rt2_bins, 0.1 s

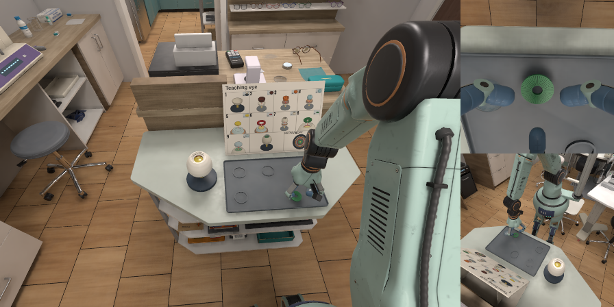R 380 -131 53, 0 0 -100, 60 80 0, 50, tips 0 -33 134, 28 17 134, -28 16 134. Base. Camera 48 194 718, 64 -14 -76, -21 -98 0

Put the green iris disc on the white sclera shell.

0 128 128 125 128 128 128 165 128 128 128 128 128 128 128 128 128 128 128 128
